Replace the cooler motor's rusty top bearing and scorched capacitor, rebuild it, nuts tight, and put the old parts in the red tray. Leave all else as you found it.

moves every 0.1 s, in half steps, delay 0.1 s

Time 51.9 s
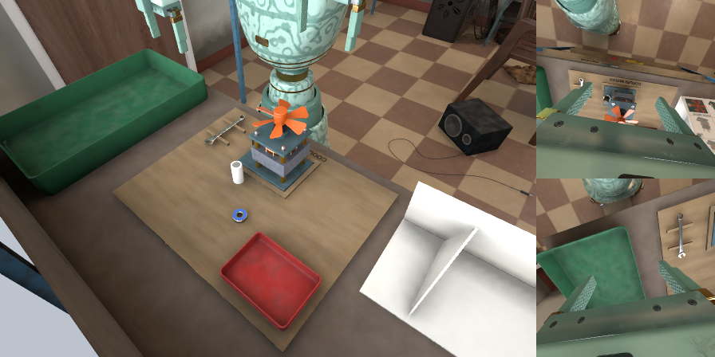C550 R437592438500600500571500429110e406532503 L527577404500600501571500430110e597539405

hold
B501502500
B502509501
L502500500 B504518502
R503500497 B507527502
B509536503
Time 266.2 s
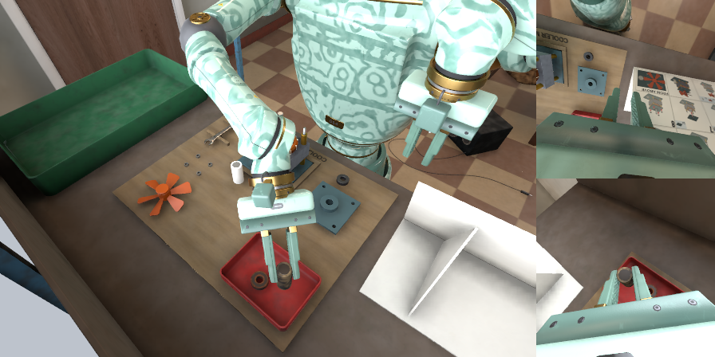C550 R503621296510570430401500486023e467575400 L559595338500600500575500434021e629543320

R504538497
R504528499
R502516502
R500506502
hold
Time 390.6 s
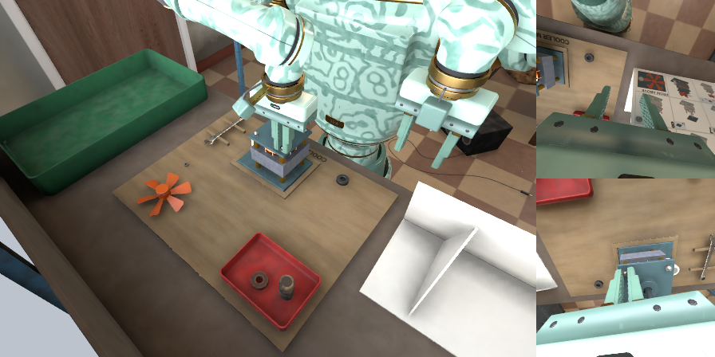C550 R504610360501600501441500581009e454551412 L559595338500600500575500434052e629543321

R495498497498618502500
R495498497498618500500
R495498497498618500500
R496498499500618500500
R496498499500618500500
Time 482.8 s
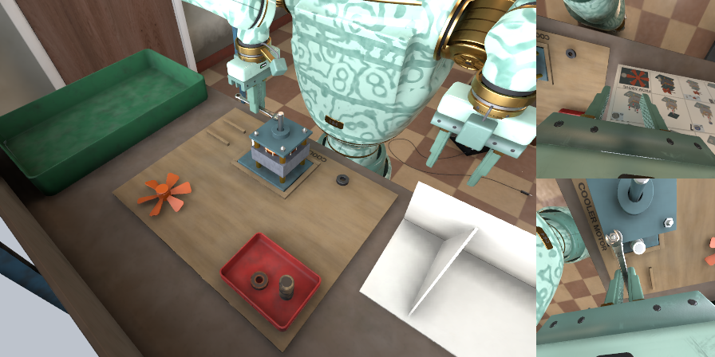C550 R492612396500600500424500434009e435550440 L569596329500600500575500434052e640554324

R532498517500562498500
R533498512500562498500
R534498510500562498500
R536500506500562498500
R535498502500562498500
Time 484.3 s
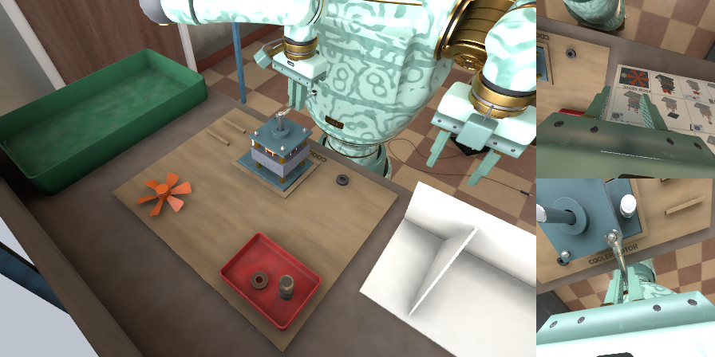C550 R514612395499600501440499580010e447560417 L569596329500600500575500434052e640554324

hold
hold
R502498502498496498500
R501494508498488498500
R503480514500490500500
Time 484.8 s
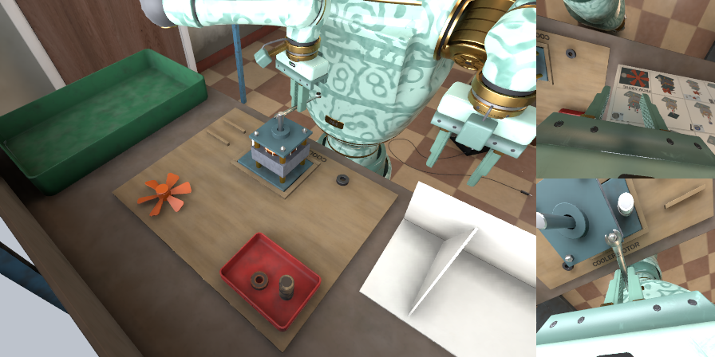C550 R515612395500600500439500579009e446560418 L569596329500600501575500434052e640554324

R503470516
R484474513500496500500
R457488512500496500500
R427508513500494500500
R407526515500492500500
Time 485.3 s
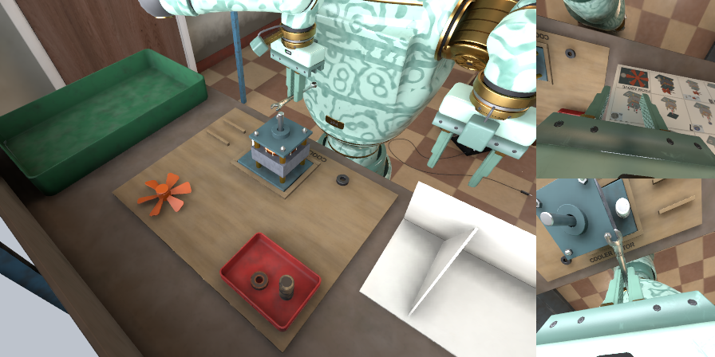C550 R509607398500600500435500576009e440558427 L569596329500600501575501434052e640554324

R397544517500490500500
R397556517500490502500
R397562517500490502500
R399562517500490502500
R411558514500490502500
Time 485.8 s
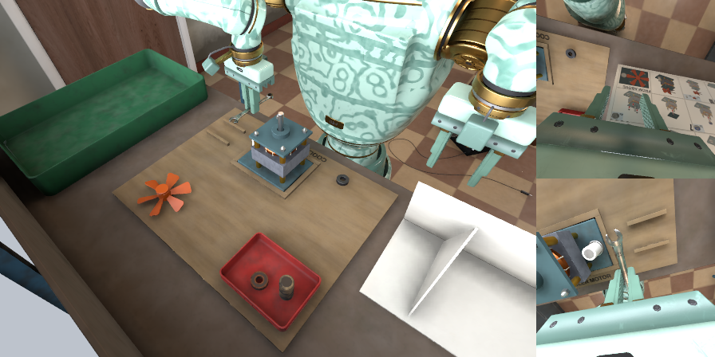C550 R482621402501600500428501569009e429565455 L569596329500600501575501434052e640554324

R427552511498492502500
R456550506
R480550504500498502500
R494538501
R500522500
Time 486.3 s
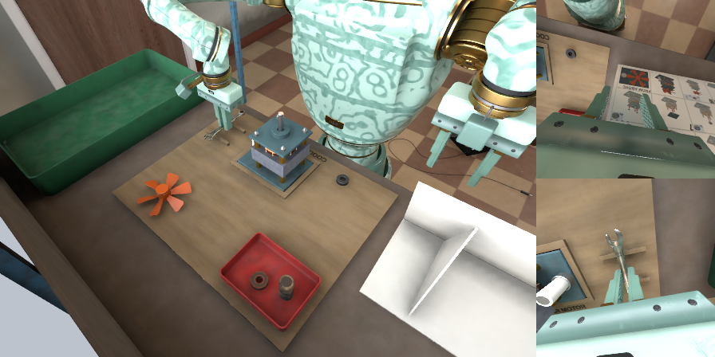C550 R468635405500600501424500566009e428571464 L569596329500600501575500434052e640554324

R502510500
hold
hold
hold
R500500500
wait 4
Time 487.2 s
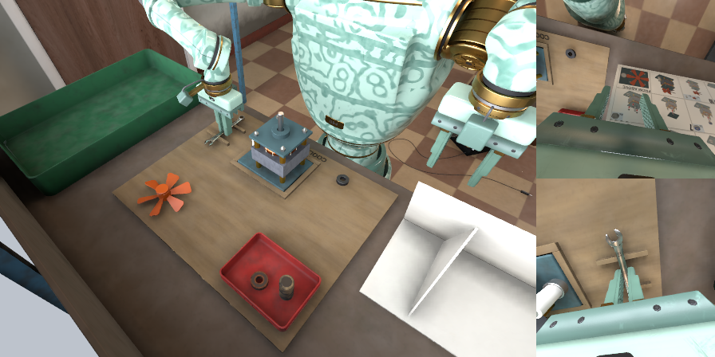C550 R468637404500600501425500566009e428571463 L569596329500600500575500434052e640554324

hold
hold
hold
R500500500500500500517
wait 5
R500476502 L486504515500500500494
R501452506 L468510534
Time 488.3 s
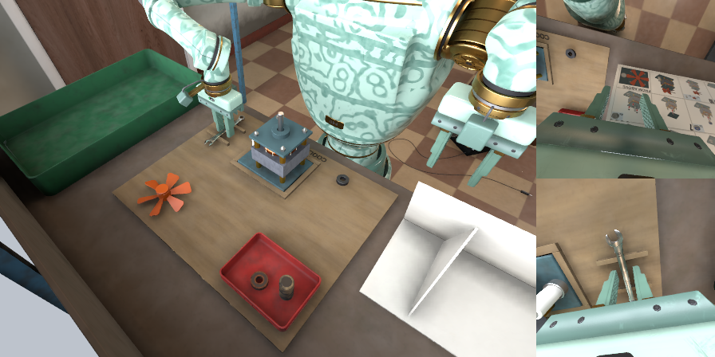C550 R468636404500600501425500566026e428570463 L569596329500600501575501434052e639553323

R495428519 L449516554
R488410533 L435524569
R484400544 L427532577
R481398550 L425540579
R481402552 L430556574500500502500
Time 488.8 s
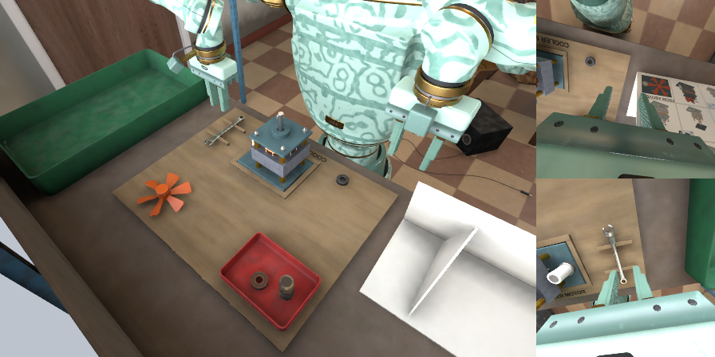C550 R466614412500600500425500566026e429559476 L554602345501600500575499434046e616542316

R482408548 L439572564
R487428537 L453582551
R492452524 L463584539
R496476513 L474568527
L483546517
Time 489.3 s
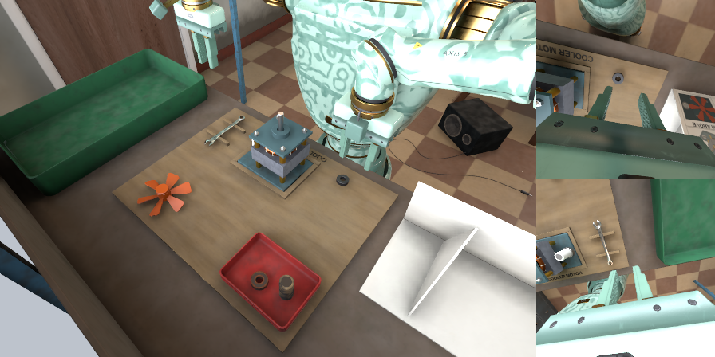C550 R462596421500600500425500566026e432554486 L540622360501600500575499434046e589547312

R500498502500500500500 L494524509
hold
hold
hold
L500522500
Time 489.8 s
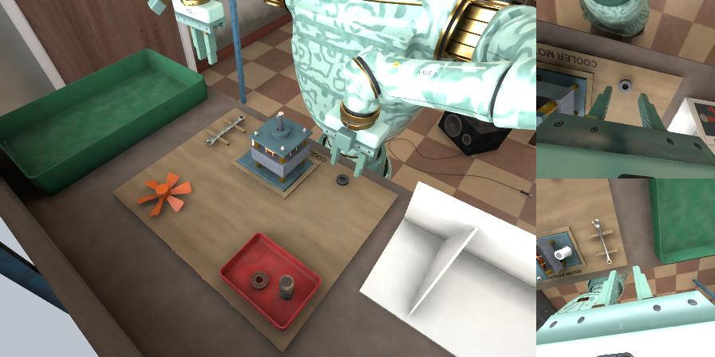C550 R462595422500600500425500566026e432554486 L539627361500600500575500434046e587549312

L500544500498498500500
L500550500
L500542500
L500526500
hold
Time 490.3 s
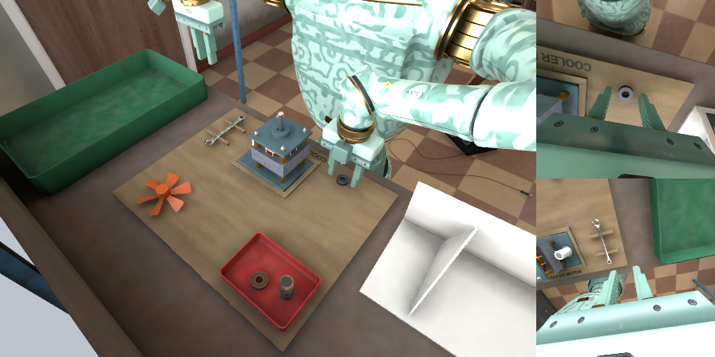C550 R462595422500600500425500566026e432554486 L539637361500600500576500435046e584556311

hold
hold
L500498500500500500460
L500500500500500500460
L502500500500500500462
hold
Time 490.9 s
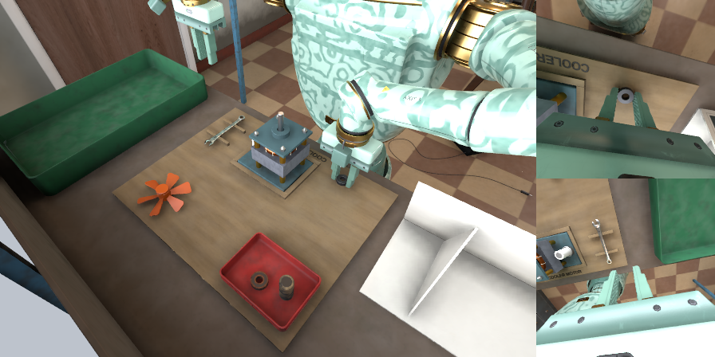C550 R462595422500600500425500566026e432554486 L539637361500600500576500435026e584556311

hold
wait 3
L500480502
L496458503
L487440505
L473428507
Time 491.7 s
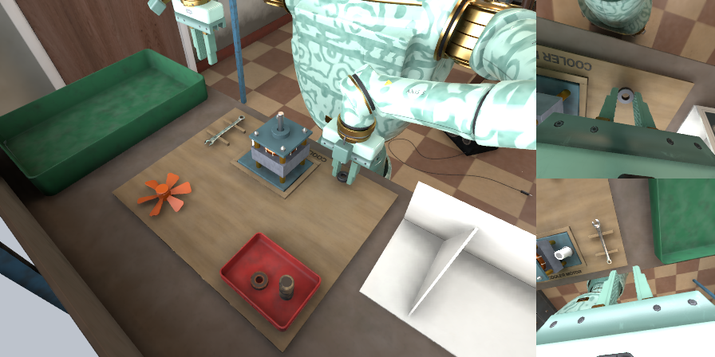C550 R462595421500600500425500566026e432554486 L538631361500600500576500435026e585550312

L457418510
L446414514502500500500
L442412517
L442412517
L444414514
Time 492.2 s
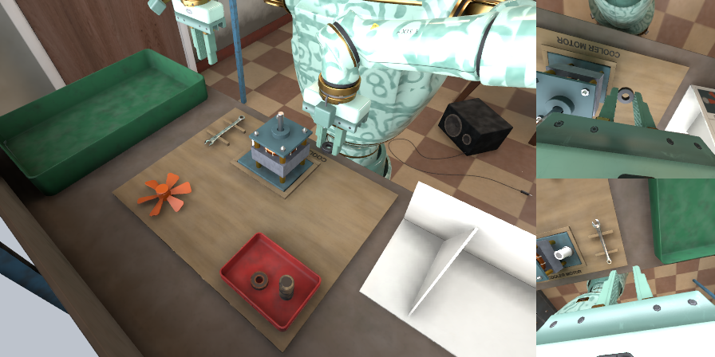C550 R462595421500600500425500566026e432554486 L525609364500600500576500435026e577534320

L444418514
L440436515e460478528
L436458516500502502500e452492525
L443480513e457496522
L459494510
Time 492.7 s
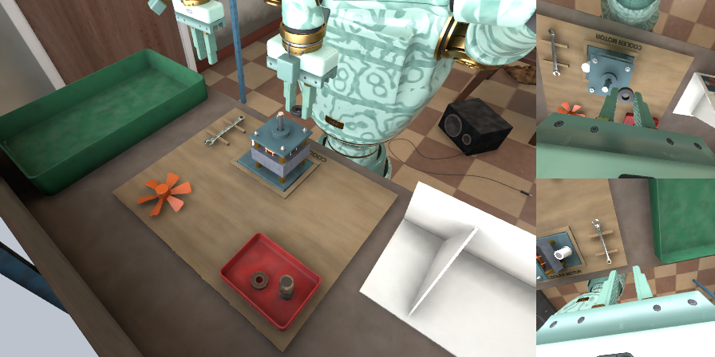C550 R462595421500600500425500566026e432554486 L508592368500600500575500434026e567527328

R502498500 L481500506
L494502501
hold
L502500500
L502500502
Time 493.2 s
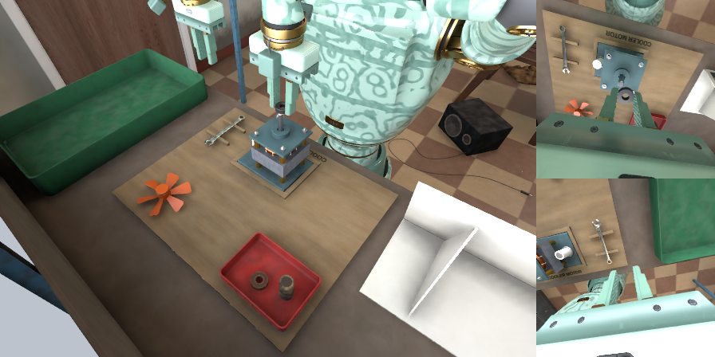C550 R462595421500600500425500566026e432554486 L505593369500600500575500434026e565528329

L500504510
L497510519
L497516519
L498518513
hold
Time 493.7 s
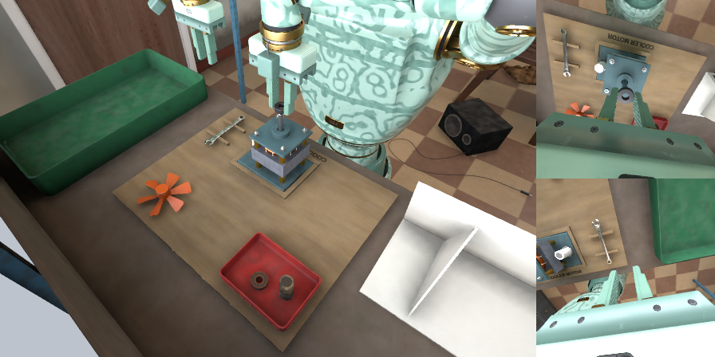C550 R462595421500600500425500566026e432554486 L504596372500600500575500434026e562529330

hold
hold
L500500502
L500502500
L500506500
L502508500
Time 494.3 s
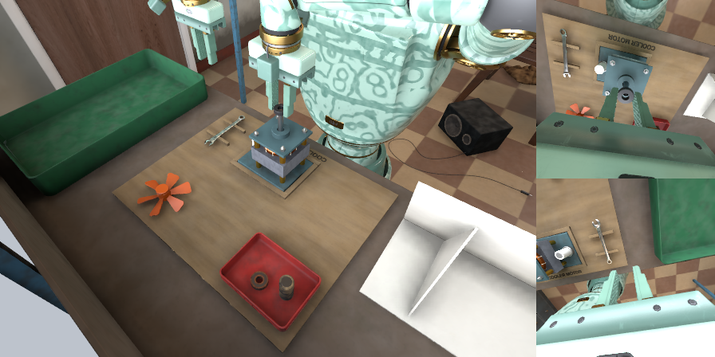C550 R462595421500600500425500566026e432554486 L504597372500600500575500434026e562529330

L502508502
L500508502
L500510502
L500514500
L500516500
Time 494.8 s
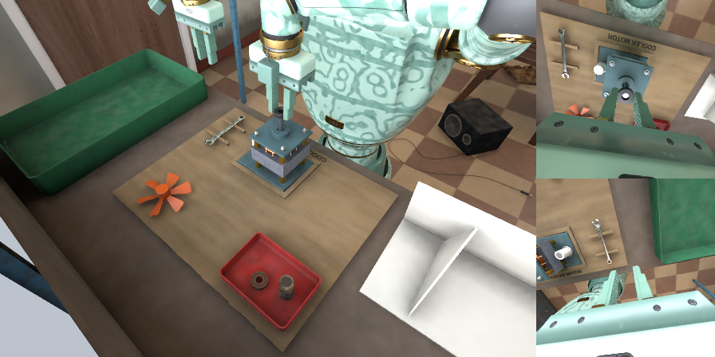C550 R462595421500600500425500566026e432554486 L504599372499600500575500434026e561530329

L502516500
L502516500
L500516500
L500516500
L500516500
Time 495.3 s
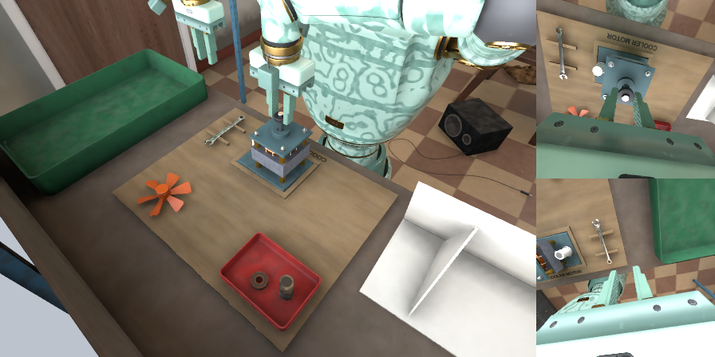C550 R462595421500600500425500566026e432554486 L504602372499600500575500434026e560532329

L502518502
L502518500
L500516500
L500516500
L502518500
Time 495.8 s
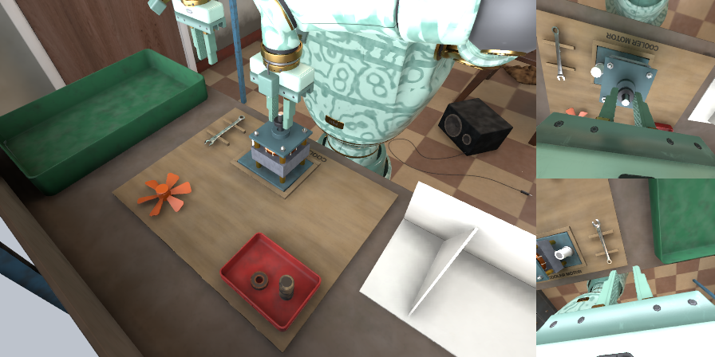C550 R462595421500600500425500566026e432554486 L504604372499600500575500434026e560533328

L502518500
L500516500
L500516500
L500516500
L502518500
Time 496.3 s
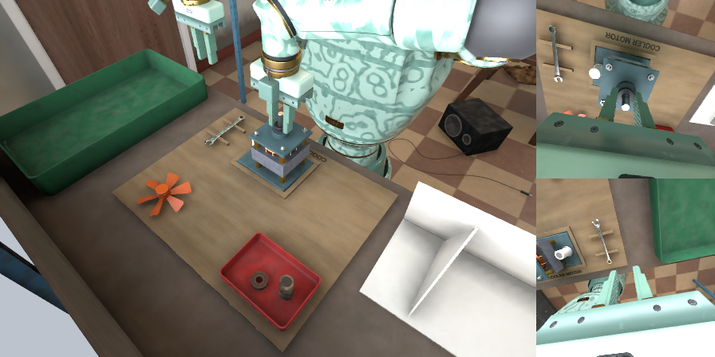C550 R462595421500600500425500566026e432554486 L504608372500600500575500434026e559535328

L502518500
L500518500
L500500500
hold
hold
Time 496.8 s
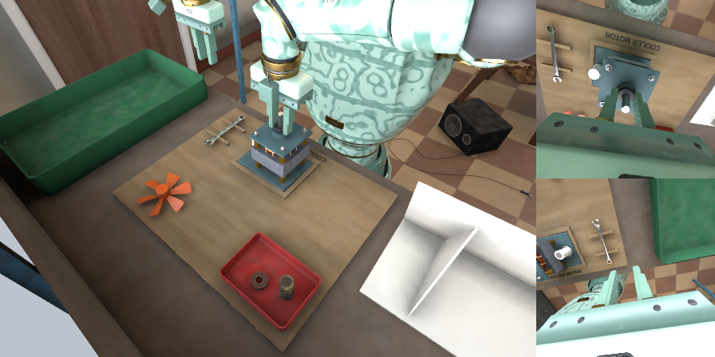C550 R462595421500600500425500566026e432554486 L504608372500600500575500434026e559535328

hold
hold
hold
L500500500500500500519
hold
L502498500
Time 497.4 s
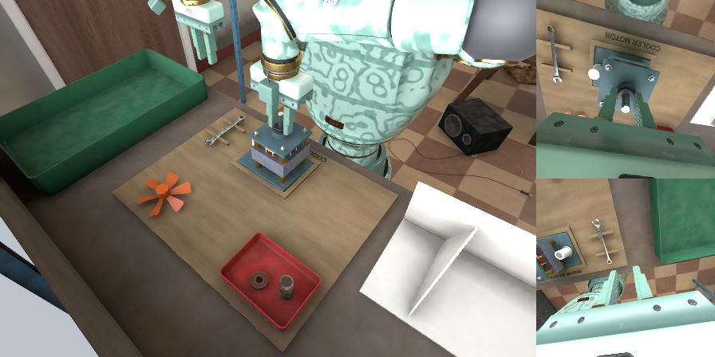C550 R462595421500600500425500566026e432554486 L504608372500600500575500434045e559535328

hold
hold
hold
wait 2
R495506483500500500522 L500480502
R487514462 L500456502
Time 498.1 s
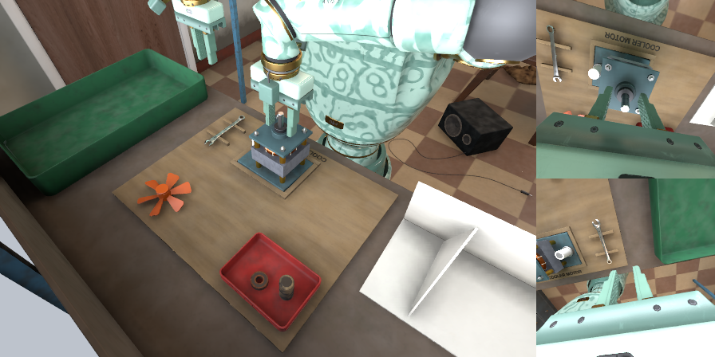C550 R461596420500600500425500566041e431554484 L504606372500600500575500434045e559534328

R480524439 L502436500
R475532421 L506426497
R471536410 L517434491
R468538404 L533454480
R468538402 L555482465
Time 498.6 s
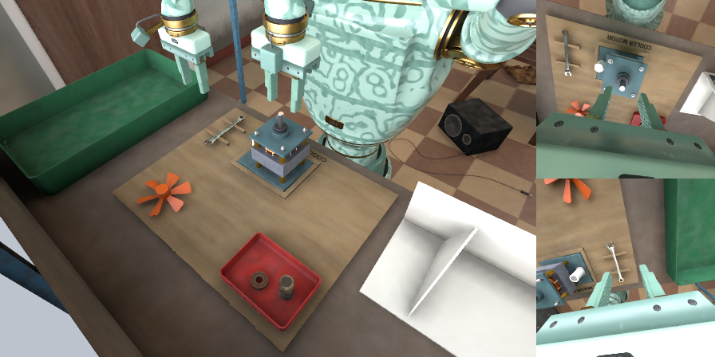C550 R453605397501600501424500566048e429555466 L509589369499600500575500434045e567525329

R467538400 L571500454
R467540400 L584510446
R468538402 L591512442
R468538402 L595512440
R468538402 L595512440
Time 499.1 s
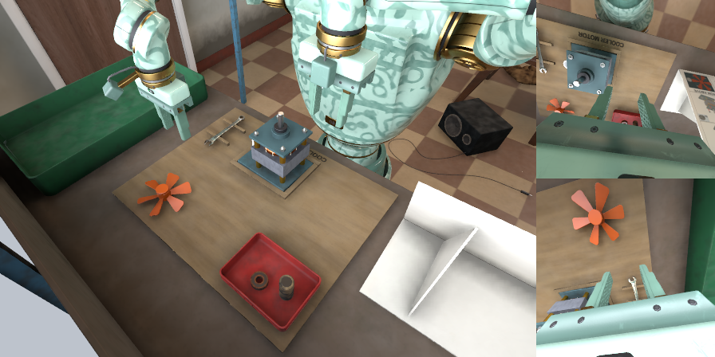C550 R445615373501600501425500566048e432560443 L529592356499600500575501434045e592529320

R469536408 L595512440
R473532418 L595512440
R478524437 L591512442499498496500
R486516456 L582510450
R492508479 L562508462
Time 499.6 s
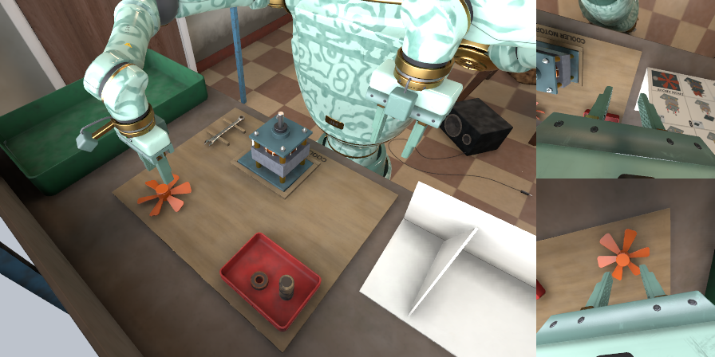C550 R439623354500600501424500566048e440564426 L553595341500600501576501435045e622541318

L542506474
L522502488
L508500497
R500498500
hold
